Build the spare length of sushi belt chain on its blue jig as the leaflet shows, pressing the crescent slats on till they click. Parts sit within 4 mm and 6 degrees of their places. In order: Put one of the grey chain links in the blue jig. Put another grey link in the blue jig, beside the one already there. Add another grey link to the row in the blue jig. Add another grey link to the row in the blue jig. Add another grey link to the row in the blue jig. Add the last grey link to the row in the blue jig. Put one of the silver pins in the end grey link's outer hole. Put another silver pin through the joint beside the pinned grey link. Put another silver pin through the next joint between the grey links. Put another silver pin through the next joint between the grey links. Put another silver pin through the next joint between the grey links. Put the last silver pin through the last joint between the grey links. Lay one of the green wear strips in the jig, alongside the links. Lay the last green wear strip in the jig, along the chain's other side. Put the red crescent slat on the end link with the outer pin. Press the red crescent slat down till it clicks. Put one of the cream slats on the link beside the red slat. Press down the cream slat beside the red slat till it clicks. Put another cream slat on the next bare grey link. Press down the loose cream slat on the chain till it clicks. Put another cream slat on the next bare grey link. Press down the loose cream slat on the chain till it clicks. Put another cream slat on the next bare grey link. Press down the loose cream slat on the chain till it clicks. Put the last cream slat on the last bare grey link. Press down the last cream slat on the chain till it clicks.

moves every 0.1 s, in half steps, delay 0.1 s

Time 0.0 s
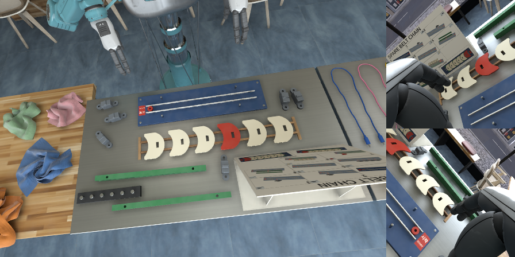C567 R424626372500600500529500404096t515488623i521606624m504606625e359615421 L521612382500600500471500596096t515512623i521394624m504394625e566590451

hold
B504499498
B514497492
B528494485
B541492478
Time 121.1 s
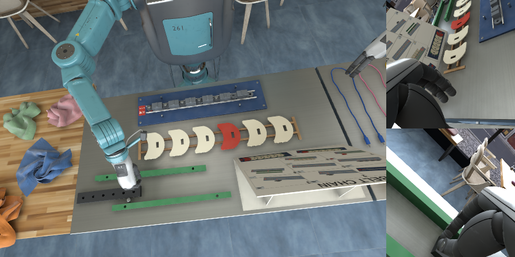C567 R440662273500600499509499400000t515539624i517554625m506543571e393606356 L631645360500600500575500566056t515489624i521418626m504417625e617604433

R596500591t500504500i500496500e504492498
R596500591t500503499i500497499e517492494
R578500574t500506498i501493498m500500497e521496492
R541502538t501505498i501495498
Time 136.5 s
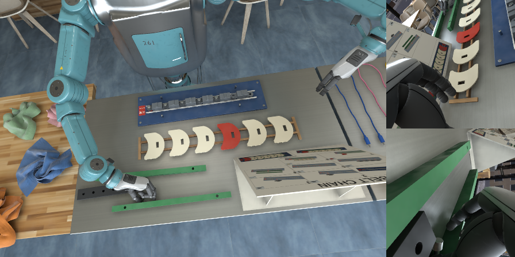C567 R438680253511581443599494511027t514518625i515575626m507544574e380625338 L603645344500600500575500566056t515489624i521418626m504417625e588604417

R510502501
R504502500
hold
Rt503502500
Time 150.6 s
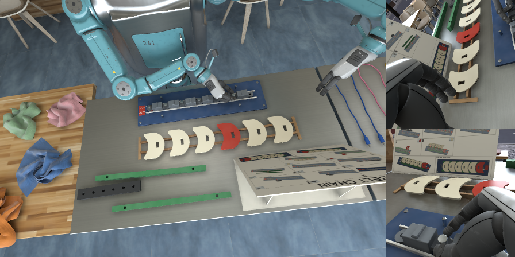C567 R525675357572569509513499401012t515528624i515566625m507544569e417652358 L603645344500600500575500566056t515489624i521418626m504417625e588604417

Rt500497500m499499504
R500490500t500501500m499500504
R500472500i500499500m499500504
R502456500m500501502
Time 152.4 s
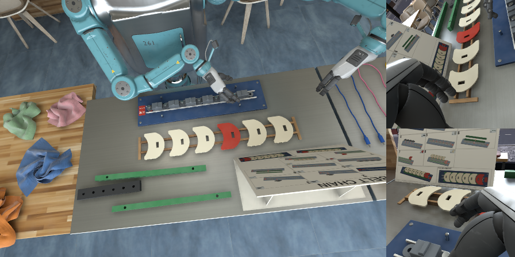C567 R525665357572569509513499401096t515489623i523604625m505598626e419648356 L603645344500600500575500566056t515489624i521418626m504417625e588604417

hold
R498500498t500505501i501500500m500497500
R490500481500500504500t500511501i501495500m500490500
R478498458499500510500t500515501i500491500m500487500
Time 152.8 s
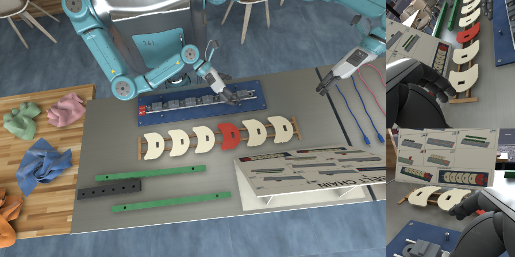C567 R525665356571569509513499401096t515491624i524601626m506603625e418648355 L603645344500600500575500566056t515489624i521418626m504417625e588604417

R462498434499500514500t500512500i500493499m500487500e468466461
R448498413498500518500t500511500i500496498m500488500e455444444
R443498402498500520500t500512500i500494499m500488500e451440447
R441498398498502522500t500513500i500489500m500488500e454450459
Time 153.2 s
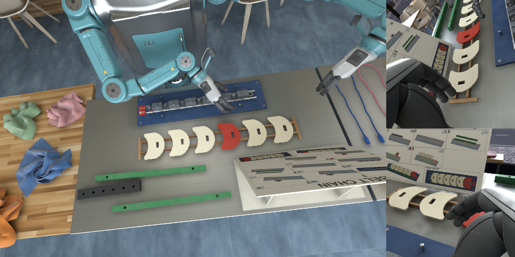C567 R516665341563577508513499401067t515507624i524591626m506587625e410638345 L603645344500600500575500566056t515489624i521418626m504417625e588604417

R441498398498502524500t500511500i500488500m500488500e457458468
R441498398498500522500t500509500i500489500m500488500e460460474
R441498398498500522500t500508500i500488500m500495500e464460478
R441496400498502522500t500502500i500495500m500496500e472460481
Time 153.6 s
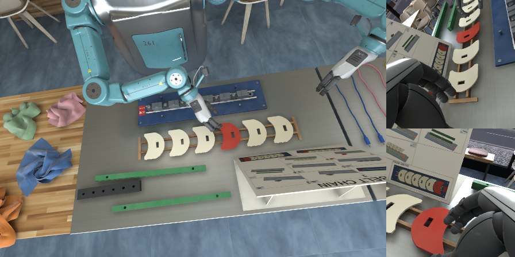C567 R505665322552585507513500401041t515520625i524579626m506573625e403632341 L603645344500600500575500566056t515489624i521418626m504417625e588604417

R441498400498502522500t500503500i500494500e477462484
R441498398498500522500t501505499i500497499m500497499e483464486
R441498398496500522500t500501500i500498500m500499500e491466489
R441498398496502522500t500504499i500497500m500498500e497468490
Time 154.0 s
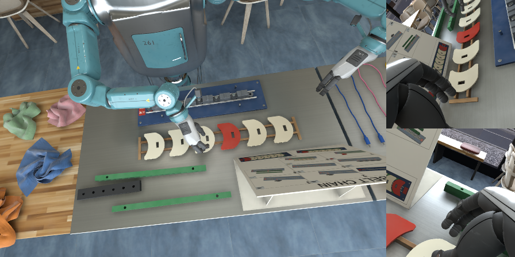C567 R492665301538593505512501401030t515525624i524570625m506569625e398624337 L603645344500600500575500566056t515489624i521418626m504417625e588604417

R441498400496502522500t501511497i500494499m500495499e505472492
R443500400498502522500t500499500i500499500m501500500e516472496
R443498400498500522500m500502501
R445498404496500522500m500503501
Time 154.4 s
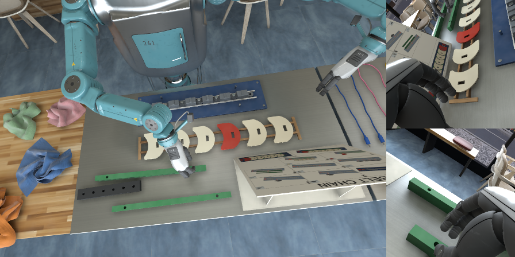C567 R479665279522597503511501401019t516532623i524566625m506566624e399617336 L603645344500600500575500566056t515489624i521418626m504417625e588604417

R453500419496502518500
R464500438497502514500i500501500
R479500464497500508500
hold
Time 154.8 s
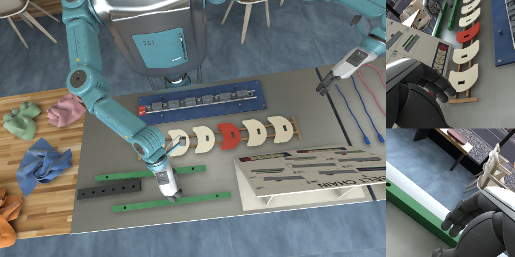C567 R468664261509600502511501401029t515525624i524569625m506569625e409613336 L603645344500600500575500566056t515489624i521418626m504417625e588604417

hold
hold
hold
R500500500
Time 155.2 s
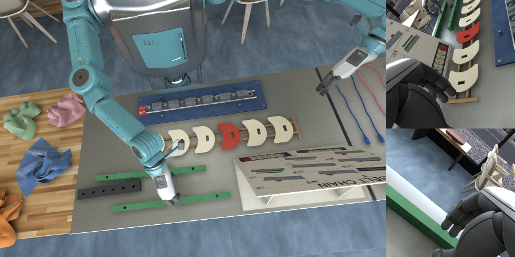C567 R467664260508600501511500401029t515525624i524569625m506569625e409613336 L603645344500600500575500566056t515489624i521418626m504417625e588604417

R500498500e496500496 L500498500e500504500
Re493504491 Le500512500
Re487512487 L500498500e502518498
R500498500e485518485 Le502522498
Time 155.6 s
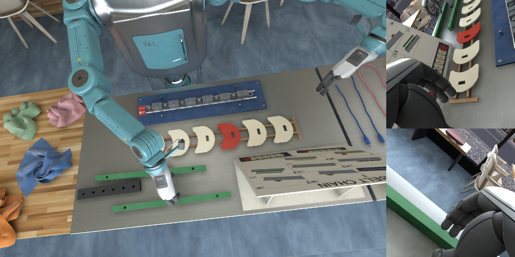C567 R467664260508600501511500401029t515525624i524569625m506569625e407614335 L603645344500600500575500566056t515489624i521418626m504417625e588606417

Re484520482 Le502528496
Re486520483 Le503532494
Re486522483 Le501532494
Re488522483 Le501532492
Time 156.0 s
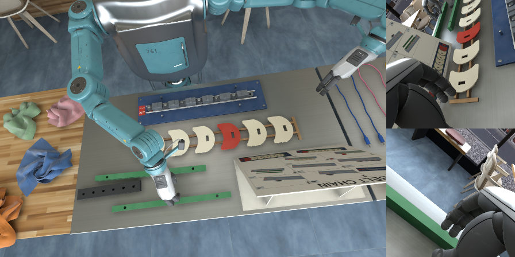C567 R467664260508600501511500401029t515525624i524569625m506569625e404619331 L603645344500600500575500566056t515489624i521418626m504417625e588612416

R500500500e490522483 L500500500e501532490
Re491518485 Le501530490
R500502500e493514487 Le501524492
R500502500e497510492 L500502500e501518494
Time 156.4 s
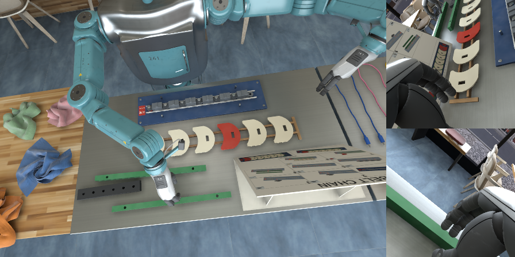C567 R467664260508600501511500401029t515525624i524569625m506569625e402623328 L603645344500600500575500566056t515489624i521418626m504417625e588618414

Re501506494
hold
hold
R496502496500500502500
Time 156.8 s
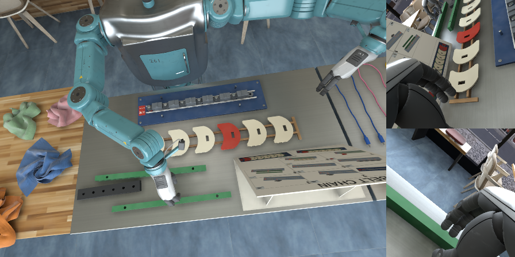C567 R467664260508600501511500401029t515525624i524569625m506569625e401624328 L603645344500600500575500566056t515489624i521418626m504417625e588620413

R484506474499500506500
R471514451499500512500
R471530449499500512500
R478544462497500510500
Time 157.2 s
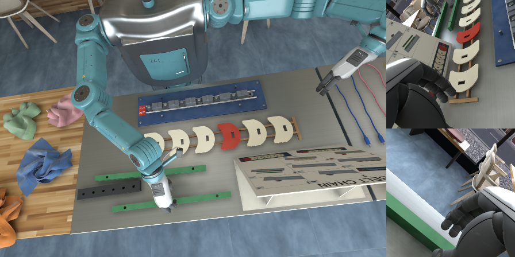C567 R462667253502600501511501401029t515525624i524569625m506569625e407623329 L603645344500600500575500566056t515489624i521418626m504417625e588620413

R488534479
R495514491
hold
R500500500500502500500
hold
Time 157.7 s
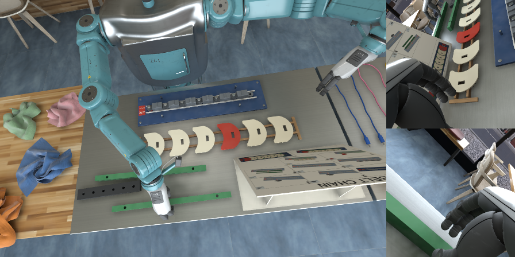C567 R461672250500600500511500401029t515525624i524569625m506569625e409625329 L603645344500600500575500566056t515489624i521418626m504417625e588620413

hold
R500506500
R502512498
R502520498
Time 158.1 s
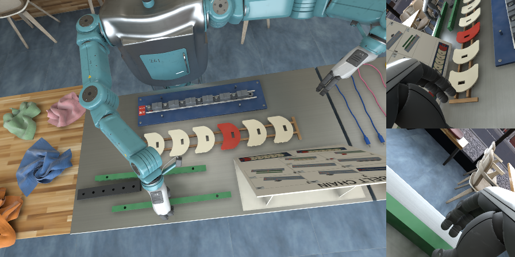C567 R461672250500600500510500401029t515525624i524569625m506569625e410626329 L603645344500600500575500566056t515489624i521418626m504417625e588620413

R502522500
R498520500
R498514500
R500508500
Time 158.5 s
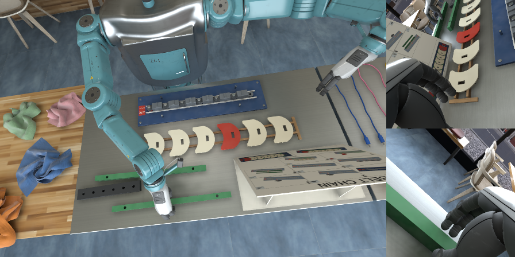C567 R461676250500600500510500401029t515525624i524569625m506569625e410628330 L603645344500600500575500566056t515489624i521418626m504417625e588620413

hold
R500500500
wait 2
Rt500504500i500495500m500495500
hold
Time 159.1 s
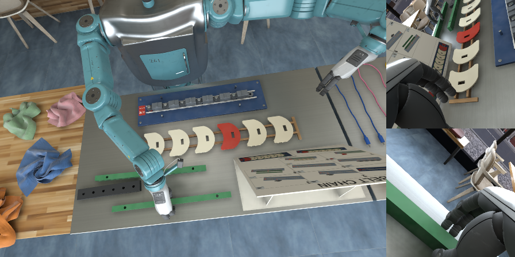C567 R461677250500600500510500401029t515525624i524569625m506569625e410628330 L603645344500600500575500566056t515489624i521418626m504417625e588620413

Rt500504500i500495500m500495500
Rt500504500i500495500m500495500
Ri500495500m500495500
Rt500501500i500499500m500500499
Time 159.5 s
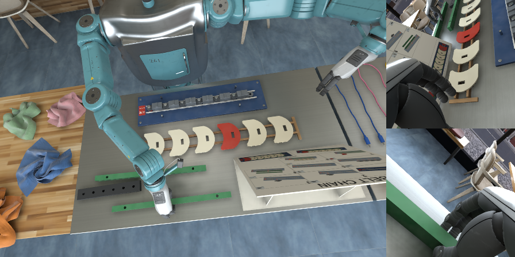C567 R461677250500600500510500401018t515530624i524563626m506563626e410628330 L603645344500600500575500566056t515489624i521418626m504417625e588620413

Rt500505499i500497499m500498499
Rt501512497i499495498m500495498
Rt502517495i499492497m500492497
hold
R500492500t501517495i499491498m499492497
R500480500
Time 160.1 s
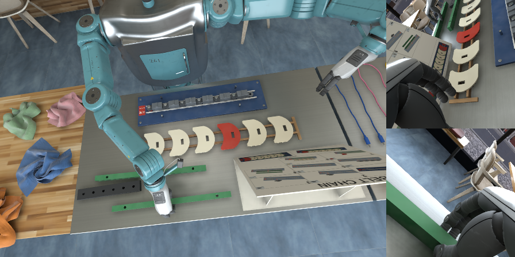C567 R461677250500600500510500401015t515531624i524561625m507561625e410628330 L603645344500600500575500566056t515489624i521418626m504417625e588620413

R500456504
R499434514t502516495i498491497
R499430536
R494444564e429476489
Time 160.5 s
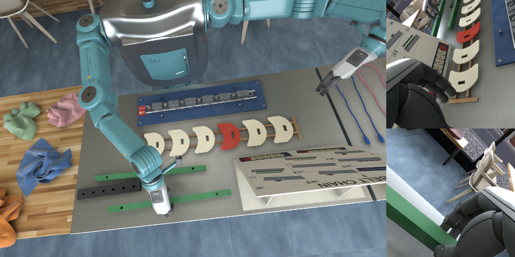C567 R461667252500600500510500401015t515531624i524561626m506561625e405623328 L603645344500600500575500566056t515489624i521418626m504417625e588620413

R492466588e418484492
R489486599
R490496606
R490500606
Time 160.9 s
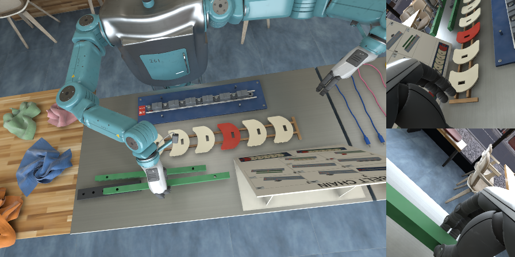C567 R459661270500600499510499401015t515531624i524561626m506561625e389622327 L603645344500600500575500566056t515489624i521418626m504417625e588620413

R492500606e459502504
R498500606e472498503
R506500607e490498501
R516502606e508502499
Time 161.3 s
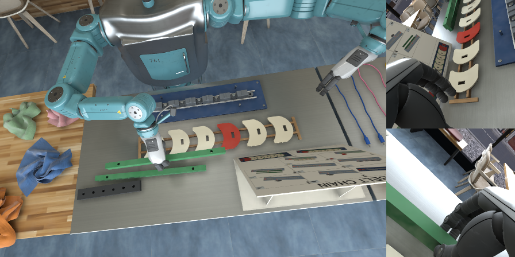C567 R458661292500600499510499401015t515531624i524561626m506561625e383622328 L603645344500600500575500566056t515489624i521418626m504417625e588620413

R529500601e528502497
R541500598e547496494
R553500593e563470496
R562500588e574442501
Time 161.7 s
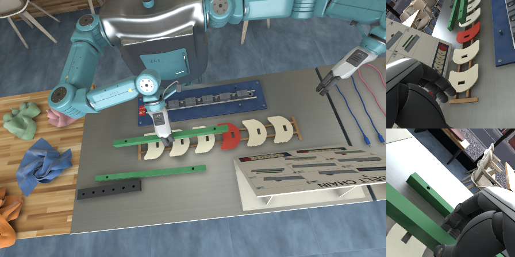C567 R464661313500600499510499401015t515531624i524561626m506561625e391620327 L603645344500600500575500566056t515489624i521418626m504417625e588620413

R566498583e585430510
R571500577e591440517
R573502573e594456523
R574506571e590480525
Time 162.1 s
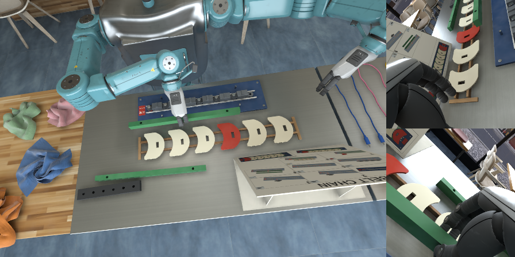C567 R478661330500600499510499401015t515531624i524561626m506561625e410608330 L603645344500600500575500566056t515489624i521418626m504417625e588620413

R561518560e578504523
R542534542e557520517
R524534522e531520509
R509518509e512510503
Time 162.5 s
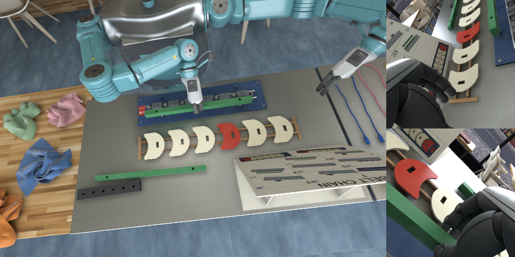C567 R490666341499600500510500401015t515531624i524561626m506561625e423610334 L603645344500600500575500566056t515489624i521418626m504417625e588620413

hold
hold
hold
R500504500500502498500
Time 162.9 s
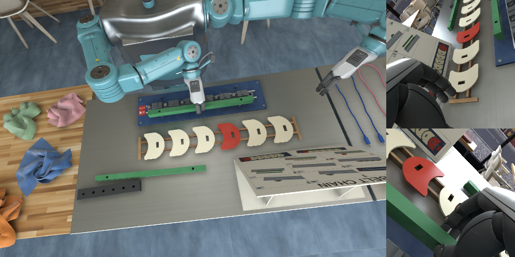C567 R490668342500600500510500401015t515531624i524561626m506561625e423611334 L603645344500600500575500566056t515489624i521418626m504417625e588620413

R500510498
R498514498498502498500
R498512498
R500514500
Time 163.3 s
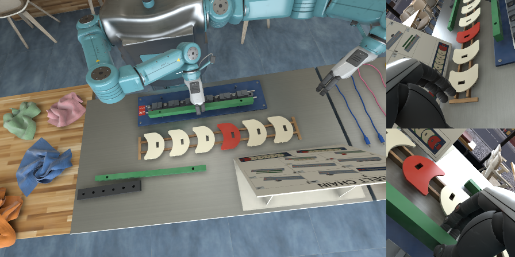C567 R490670341501600499509499400015t515531624i524561626m506561625e423612334 L603645344500600500575500566056t515489624i521418626m504417625e588620413

R500516502e500522498
R500520502e500530498
R500520500e500530498
R500512500
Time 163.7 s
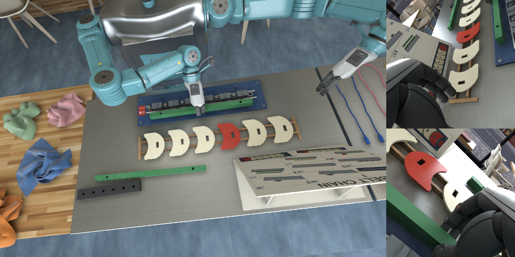C567 R490673342501600499509499400015t515531624i524561626m506561625e423616334 L603645344500600500575500566056t515489624i521418626m504417625e588620413

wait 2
R500500500t501513496i499493498m500495498
Rt500504499i500498499m500498499
Rt500499500i500501500m500501500
Rt500499500i500501500m500501500
Rt500498500i500502500m500502500
Rt500498500i500502500m500502500
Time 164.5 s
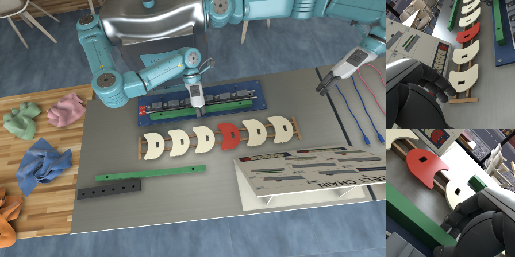C567 R490675342501600499509499400020t515528624i524563626m506563625e423618333 L603645344500600500575500566056t515489624i521418626m504417625e588620413

Rt500495500i500506500m500505500
Rt500497500
Rt500499500i500503500
hold
R500496500
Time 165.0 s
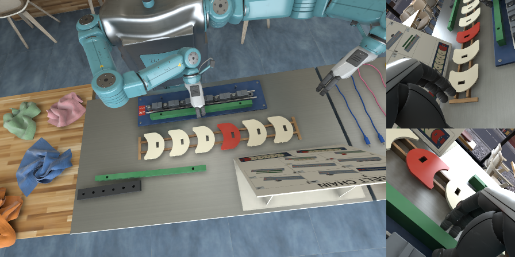C567 R490675342501600499509499400028t515525624i524568626m506568626e423618333 L603645344500600500575500566056t515489624i521418626m504417625e588620413

R500480500
R498462496
R486454481502500502500
R470456461
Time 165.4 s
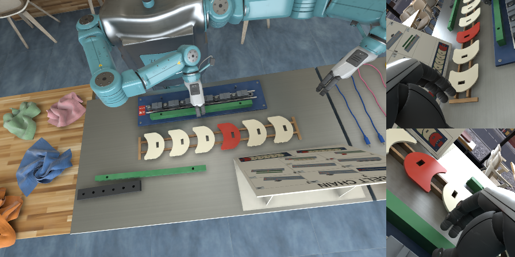C567 R490670341501600499509499400027t515526625i524568626m506568626e421615333 L603645344500600500575500566056t515489624i521418626m504417625e588620413

R450470435
R436486418
R426496407500502500500e403494481
R426500407e405496487
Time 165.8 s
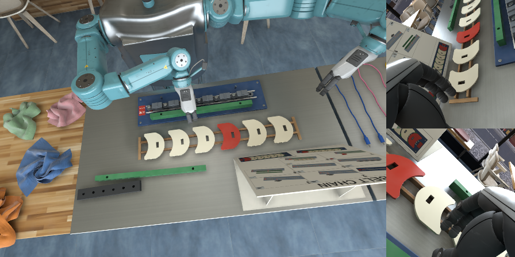C567 R481664329500600500509500400027t515526625i524568626m506568626e409613329 L603645344500600500575500566056t515489624i521418626m504417625e588620413

R427500405e408500493
R425500404e412502500
R425500404
R427500407
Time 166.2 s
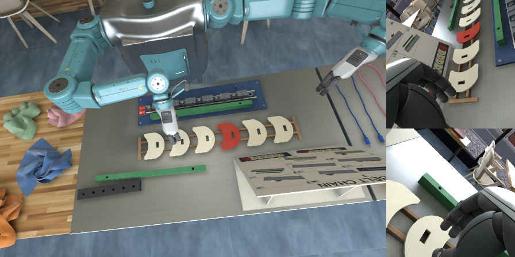C567 R463664306500600500508500400027t515526624i524568626m506568626e385613328 L603645343500600500575500566056t515489624i521418626m504417625e588620413

R427500405500502500500
R427502405
R428508411e451506511
R435518420e465508509
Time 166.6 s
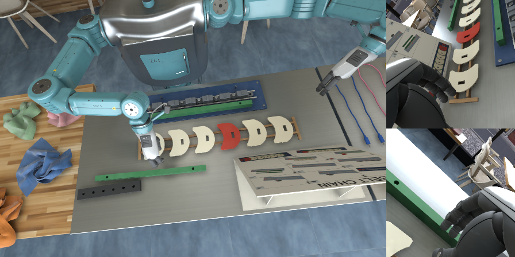C567 R448665287500600501507501400027t515526624i524568626m506568626e373615330 L603645344500600500575500566056t515489624i521418626m504417625e588620413

R455530442
R475540467
R489528487
R496512496
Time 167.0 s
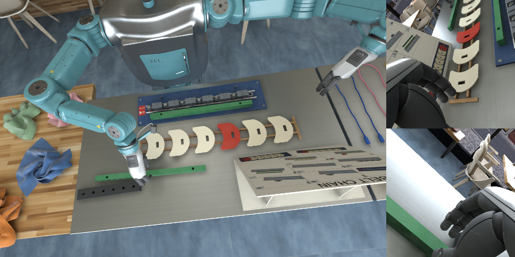C567 R439671276500600501507501400027t515526624i524568626m506568626e370619331 L603645344500600500575500566056t515489624i521418626m504417625e588620413

hold
hold
hold
R502506502
R502512502498502502500
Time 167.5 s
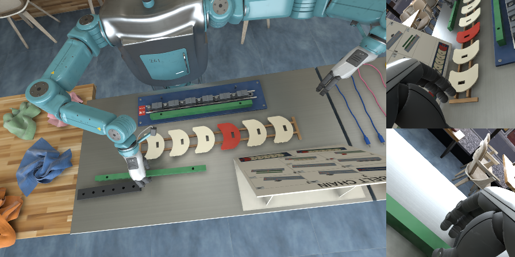C567 R439672276500600500507500400027t515526624i524568626m506568626e370619331 L603645344500600500575500566056t515489624i521418626m504417625e588620413

R502518502
R502520500500500500500
R500518500
R498514500
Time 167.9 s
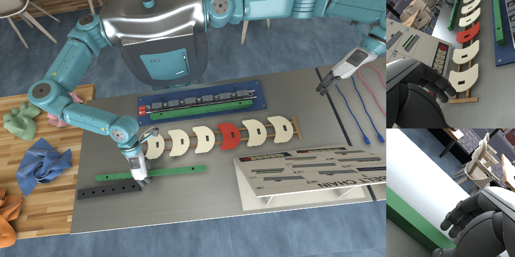C567 R439676276500600500507500400027t515526624i524568626m506568626e370621331 L603645344500600500575500566056t515489624i521418626m504417625e588620413

R500508500
hold
hold
hold
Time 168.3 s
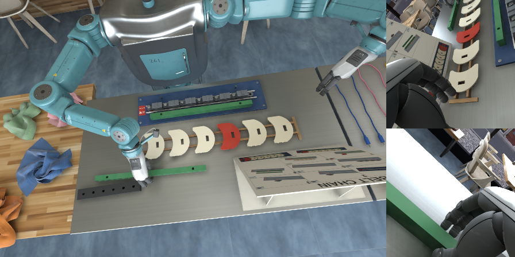C567 R439677276500600500507500400027t515526624i524568626m506568626e370622331 L603645344500600500575500566056t515489624i521418626m504417625e588620413

Rt500506500i500493500m500495500
hold
Rt500506500i500493500m500494500
Rt500501500i500495500m500494500
Ri500497499m500499499
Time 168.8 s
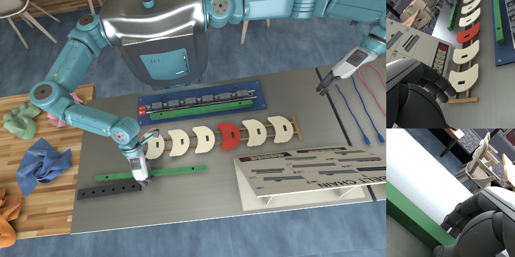C567 R439677276500600500507500400017t515530625i524562626m506563626e370622331 L603645344500600500575500566056t515489624i521418626m504417625e588620413

Rt501508498i499495498m500497498
Rt502516495i498493497m500496497
Rt502520494i498491497m500493497
R500492500
R500480500i498490497
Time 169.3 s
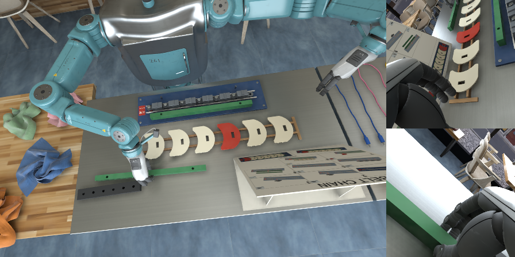C567 R439677276500600500507500400015t515531624i524561626m506561625e370622331 L603645344500600500575500566056t515489624i521418626m504417625e588620413

R500458504t502517494
R499436512e494464503
R497430532e485458507
R494442560e479464510
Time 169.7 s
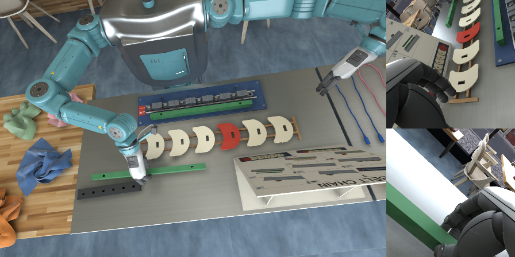C567 R439667278500600499507499400015t515532624i524561626m507562625e368615331 L603645343500600500575500566056t515489624i521418626m504417625e588620413

R494464582e475478512
R497482596e475486512
R506496601e489494505
R521500598e510494497
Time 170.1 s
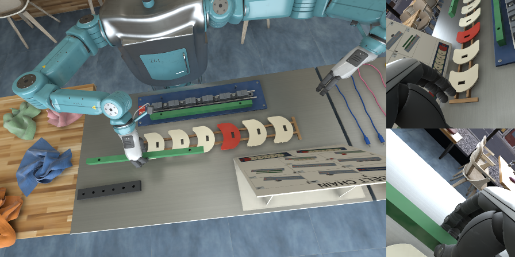C567 R438661295500600499507499400015t515532624i523561626m507562625e364612334 L603645344500600500575500566056t515489624i521418626m504417625e588620413

R535500596e531490489
R545498593e548486484
R554500587502498500500
R562500584
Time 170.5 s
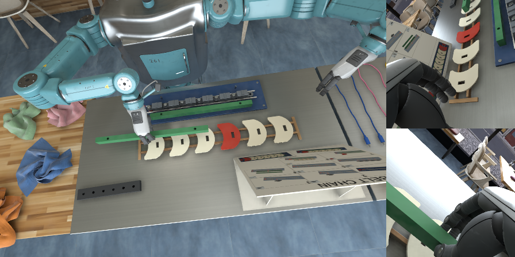C567 R444661313500600499507499400015t515532624i523561626m507562625e369611332 L603645344500600500575500566056t515489624i521418626m504417625e588620413

R567500581e590490482
R567498579e599466493
R567498579e600448503
R567498579500498500500e605450514
